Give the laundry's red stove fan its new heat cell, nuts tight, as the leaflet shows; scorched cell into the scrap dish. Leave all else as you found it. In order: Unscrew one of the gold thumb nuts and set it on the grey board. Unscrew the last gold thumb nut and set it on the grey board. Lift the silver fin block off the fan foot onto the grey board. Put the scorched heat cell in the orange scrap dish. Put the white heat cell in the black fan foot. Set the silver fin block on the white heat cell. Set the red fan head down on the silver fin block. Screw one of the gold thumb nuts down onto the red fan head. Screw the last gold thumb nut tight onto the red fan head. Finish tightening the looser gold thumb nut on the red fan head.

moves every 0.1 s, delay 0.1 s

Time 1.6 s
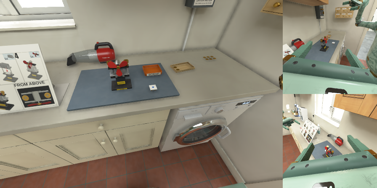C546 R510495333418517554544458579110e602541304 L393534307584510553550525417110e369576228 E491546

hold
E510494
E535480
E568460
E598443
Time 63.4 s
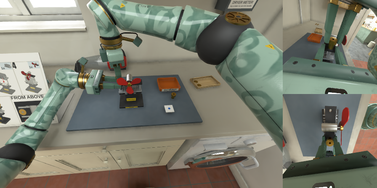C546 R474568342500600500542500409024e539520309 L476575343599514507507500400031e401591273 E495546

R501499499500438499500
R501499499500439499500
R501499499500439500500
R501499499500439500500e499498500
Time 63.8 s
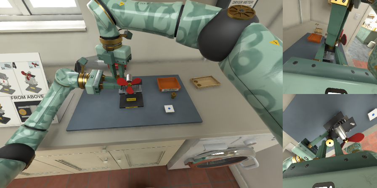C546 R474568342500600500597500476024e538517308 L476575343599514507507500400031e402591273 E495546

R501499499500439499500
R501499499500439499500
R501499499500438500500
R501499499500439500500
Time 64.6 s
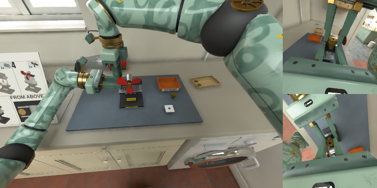C546 R474567342500600500502500600024e538514307 L476574343599514507507500400031e401591273 E495546

R501499499500438499500
R501499499500439499500
R501499499499439499500
R501499499499439499500
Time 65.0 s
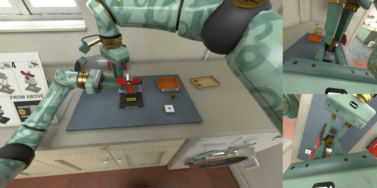C546 R474567342500600500423499564024e538513307 L476574343599514507507500400031e401591273 E495546

R501499499500444500510
R501499499500471500507
R500499500500503499500
R500500500500532499500
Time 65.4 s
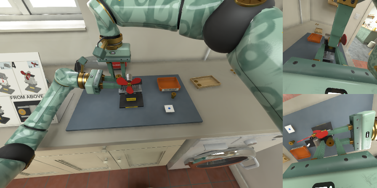C546 R474567342499600500400499498031e538512306 L476574343599514507507500400031e401591273 E495546

R500500499500551500500
R501499499500560500500e503505502
R500499499500561500500
R500500500501562500500
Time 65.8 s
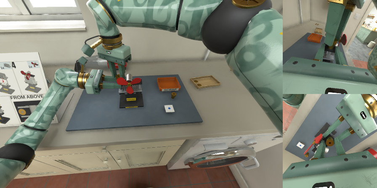C546 R474567342500600500418500557031e538513307 L476574343599514507507500400031e401591273 E495546

R500500500501561500500
R500499499501561500500
R500499499500562500500
R500500499500562500500
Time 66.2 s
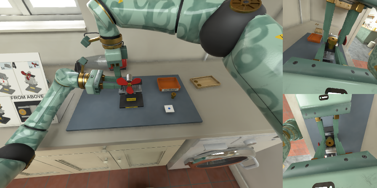C546 R474567342500600500493500600031e538515307 L476575343599514507507500400031e401591273 E495546

R500500500501561500500
R500500499501562500500
R500499499501561500500
R501499499501561500500
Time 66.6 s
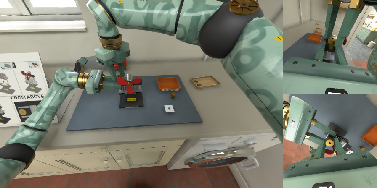C546 R474568342500600500574500567031e538516308 L476575343599514507507500400031e401591273 E495546

R500499499500561500500e501507502 Le500500499
R500500499500562500500
R500500500500561500500
R500499500501562500500
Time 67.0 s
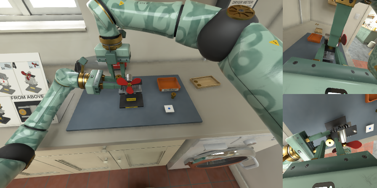C546 R474568342500600500599500484031e538518308 L476575343599514507507500400031e401591273 E495546

R500499499501562500500
R500500499501561500500
R501500499500561500500
R501499499500561500500
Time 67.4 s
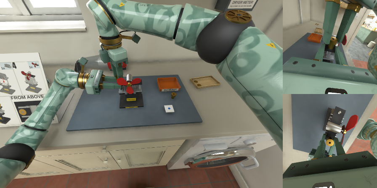C546 R474568342500600500549500413031e538520309 L476575343599514507507500400031e401591273 E495546

R500499500500561500500
R500500499500561500500
R500500499500556500469
R500499499501529500500
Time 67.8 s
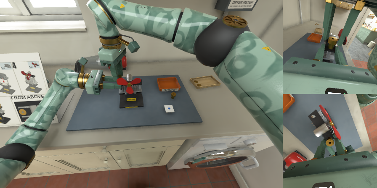C546 R474568342500600500462500408031e538522309 L476575343599514507507500400031e401591273 E495546

R500499499500498500500
R500499499500468500500
R500499499500448500500
R500499499500439500500e502497499
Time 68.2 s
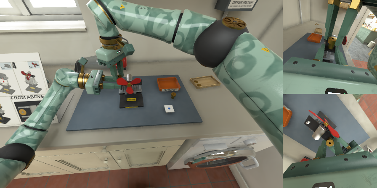C546 R474568342500600500456500410024e538522309 L476575343599514507507500400031e401591273 E495546

R500499499500439500500
R500499499499439500500
R500499499499439500500
R500499499500438500500
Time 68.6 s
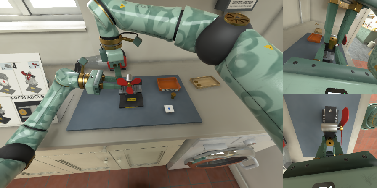C546 R474568342500600500542500409024e538520309 L476575343599514507507500400031e401591273 E495546

R500499499500439500500
R500499499500439499500
R500499499500438499500
R501499499499438500500
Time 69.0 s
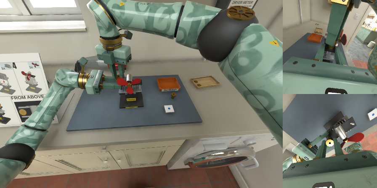C546 R474568342500600500597500476024e538518308 L476575343599514507507500400031e401591273 E495546

R501499499499439499500
R501499499500439499500
R501499499500440500500
R501499499500439500500
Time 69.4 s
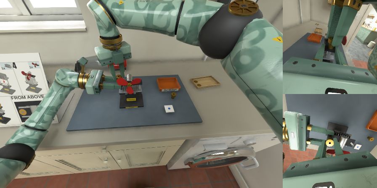C546 R474568342500600500579500561024e538516308 L476575343599514507507500400031e402591273 E495546

R501499499500439499500
R501499499500438499500
R501499499500438500500e499500501
R501499499499439500500
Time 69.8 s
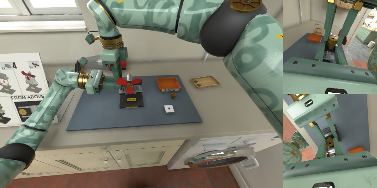C546 R474568342500600500502500600024e538514307 L476575343599514507507500400031e402591273 E495546

R501499499499439500500
R501499499500439500500
R501499499500438499500
R501499500500439499500
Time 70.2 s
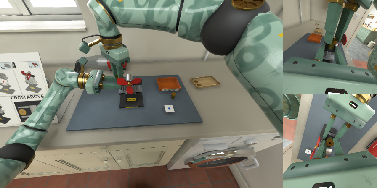C546 R474567342499600500423499564024e538513307 L476575343599514507507500400031e401591273 E495546

R500499500499442500500
R500498499499454500500
R500497499500469500500
R501497499501484500500
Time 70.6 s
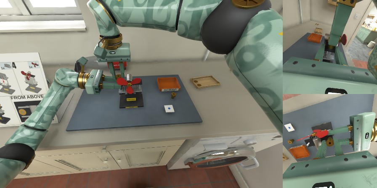C546 R474567342500600499401500489024e537513306 L476575343599514507507500400031e401591273 E495546

R501498500
hold
hold
R500485499
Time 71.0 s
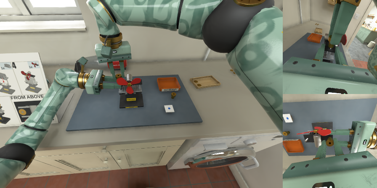C546 R474567342499600500403500475024e538512306 L476575343599514507507500400031e401591273 E495546

R503472500500501499500
R518472501500504500500
R534482502500507500500
R546492504500508500500
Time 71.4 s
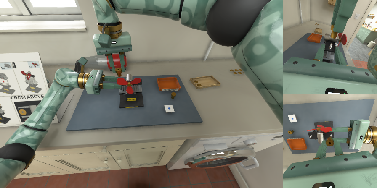C546 R477558342500600500403500477024e540507305 L476575343599514507507500400031e402591273 E495546

R550500504499509500500
R551507505499508500500
R551512505499506499500
R550517505
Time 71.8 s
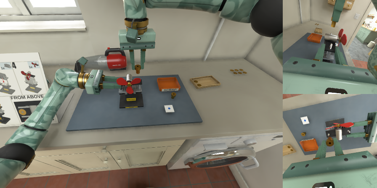C546 R497558344499600500401499489024e559505306 L476575343599514507507500400031e401591273 E495546

R547521505500502500500
R543526505500501500500e539517499
R538531504
R528536503
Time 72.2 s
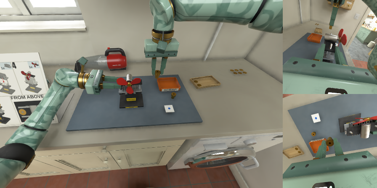C546 R517567347500600500400500492024e577510306 L476575343599514507507500400031e401591273 E495546

R519541502
R510543501
R504543500
R501541499
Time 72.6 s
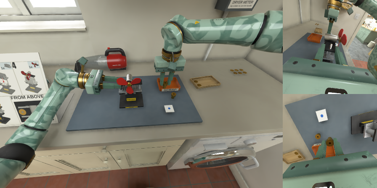C546 R526584348500600500400500492024e584519307 L476575343599514507507500400031e401591273 E495546

R501538499
R500528499
R500517499
R500508499
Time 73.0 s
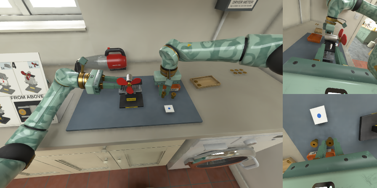C546 R526599348500600500400500492024e584527308 L476575343599514507507500400031e401591273 E495546

hold
R500501499
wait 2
R500499500
hold
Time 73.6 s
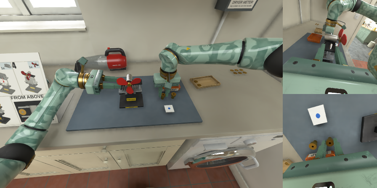C546 R526601348500600500400500492024e584529309 L476575343599514507507500400031e401591273 E495546

hold
hold
R500499499500500500512 L500491500
R500498499 L499482499
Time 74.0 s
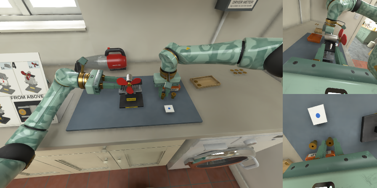C546 R526601348500600500400500492024e584528309 L476575343599514507507500400031e401591273 E495546

R500489499 L497475498500498500500
R499478499500502501503 L493475495500496500500
R495467498499513504500 L479482486500492501500
R491462497498525508505 L466492478500487502500
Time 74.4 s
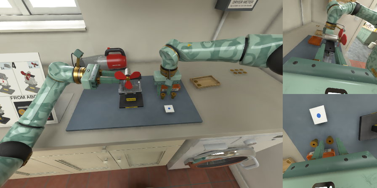C546 R526597348499600500400499494039e584526308 L474566342598515510510500401031e399588274 E495546

R488464496496536511500 L460497473500484501500e471510453
R486470496494542513504 L459497473500484500500e474510449
R486473496492544514500 L461498475500485499500e479507449
R485474496489544514505 L465498477500486498500e484505452
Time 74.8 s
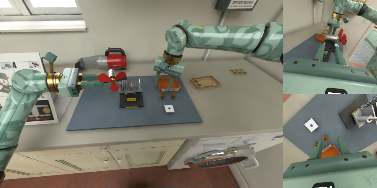C546 R521582347484599499409486540048e589524306 L459564332594517531532500405031e387592256 E495546

R484474496486544514500 L473498482501489498500
R482475496484542515504 L482499488501493498500
R476476496482540516500 L491500495
R470479495481536517500 L497500498
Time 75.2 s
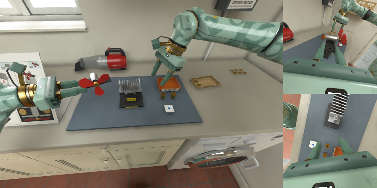C546 R515571345463593497455485588057e593526305 L447563325587514546547500412031e382593240 E495546

R464487495486524516500
R461496496492512514500
R465501497496505511500
R474503498499501508500
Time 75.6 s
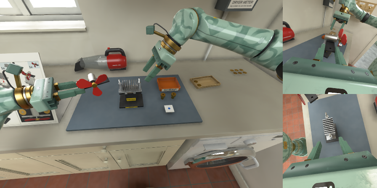C546 R500566344442581496492499600057e591532306 L446563324587514547547500412031e382593239 E495546

R486502498500500505500
hold
hold
hold
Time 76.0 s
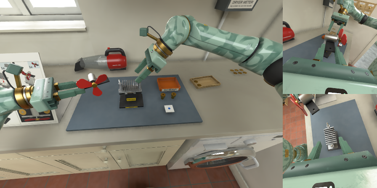C546 R493567343436577496494500600057e589536308 L446563324587514547547500412031e382593239 E495546

R492509499
R484519499500499501500
R480525498500499502500
R482525499500499502500
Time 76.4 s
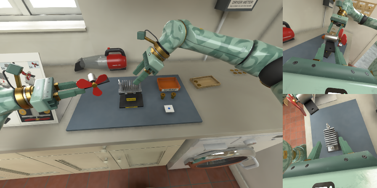C546 R490570343435576495493500600057e587538309 L446563324587514547547500412031e382594239 E495546

R486520498
R489514499500500501500
R493507499
R497503499
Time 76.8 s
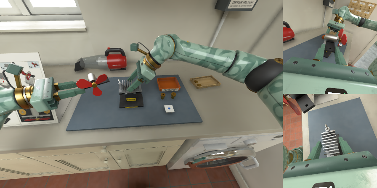C546 R483579343434575494492500600057e582543310 L446563324587514547547500412031e382593239 E495546

hold
hold
hold
R501500500501500500460
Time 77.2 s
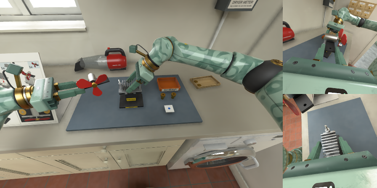C546 R483580343434575495492500600057e582544310 L446563324587514547547500412031e382594239 E495546

R501500500501500500460
R500499500500500500460
R500499499500500500490
R500499499500500501490
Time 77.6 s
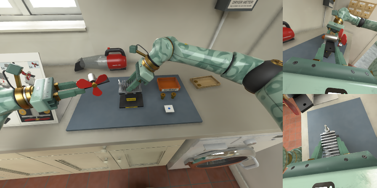C546 R483580343434575495492500600044e582544310 L446563324587514547547500412031e382594239 E495546

R500499499500500501490
R500499499500500500500
hold
hold
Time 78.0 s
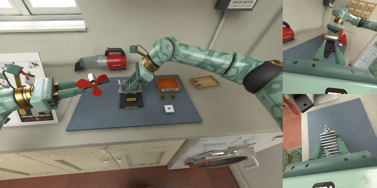C546 R483580343433574495492500600044e582544310 L446563324587514547547500412031e382593239 E495546

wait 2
R500491500
R500481500
R501471499
R501466499
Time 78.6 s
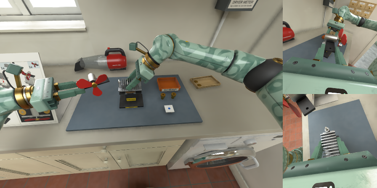C546 R483577343433574495492500600044e582542310 L446563324587514547547500412031e382593239 E495546

R500464499
R501465498
R506470490
R512476479
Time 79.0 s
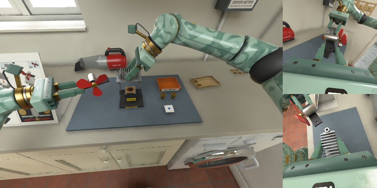C546 R483563342433574495492500600044e581535310 L446563324587514547547500412031e382594239 E495546

R518488468
R522498461
R523510460e532504485
R521519464e529508485
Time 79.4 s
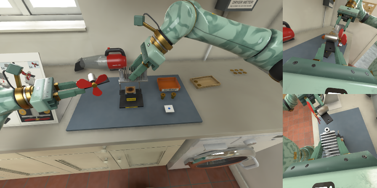C546 R489557331433574496493499600044e591532306 L446563324587514547547500412031e382594239 E495546

R514532474e521515489
R508542485
R503547494
R501547498
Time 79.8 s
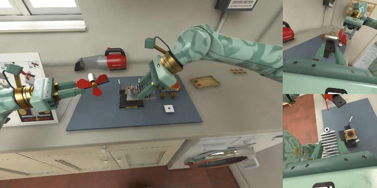C546 R495569320433574495492499600044e600538302 L446563324587514547547500412031e382593239 E495546

R501548498
R501546499
R501542499
R500536499
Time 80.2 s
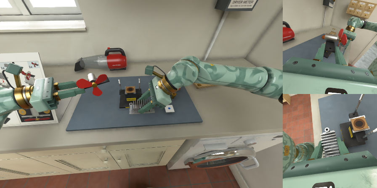C546 R496589320433574495492500600044e601548300 L446563324587514547547500412031e382593239 E495546

R500524499
R500514499
R501506500
R500502500500500500512
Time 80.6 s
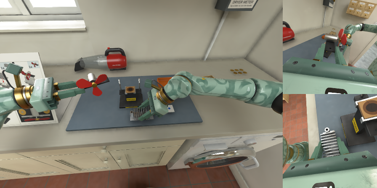C546 R496601319433575495492500600044e601554299 L446563324587514547547500412031e382593239 E495546

hold
hold
hold
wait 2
R506484500
